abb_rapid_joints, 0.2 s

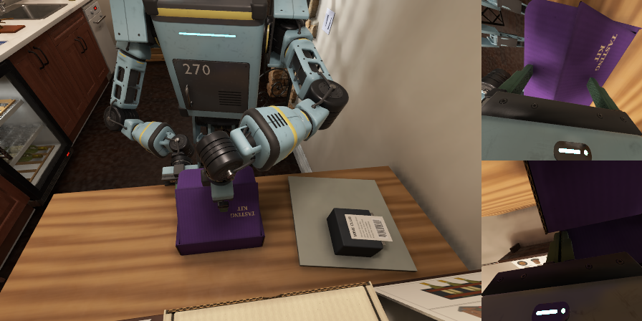R joints 36 24 -67 107 -42 -57 77, 496 -42 927, 96 20 -18, -21 98 -1, 2. L joints 91 18 -81 72 96 -100 -23, 482 84 1005, -31 -6 -95, 93 21 -31, 105. Torso joints 504. Base. Camera 819 153 1495, -67 -4 -74, -8 100 2
T_ROB_R: MoveAbsJ [36.2,23.8,-66.5,106.5,-41.8,-57.2,77.2], vmax, fine, tool0;
T_ROB_R: g_MoveTo 2.1;
T_ROB_L: MoveAbsJ [90.8,17.6,-80.8,71.7,95.7,-100.3,-22.6], vmax, fine, tool0;
T_ROB_L: g_MoveTo 104.7;
Set_torso [504.0];
Set_base [0.0,0.0,0.0];

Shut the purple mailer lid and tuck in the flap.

T_ROB_R: MoveAbsJ [36.5,23.7,-66.4,106.6,-40.7,-57.9,76.4], vmax, fine, tool0;
T_ROB_R: g_MoveTo 0.0;
T_ROB_L: MoveAbsJ [88.7,16.2,-81.5,66.8,93.9,-98.7,-26.6], vmax, fine, tool0;
T_ROB_L: g_MoveTo 104.0;
Set_base [0.1,0.0,0.0];
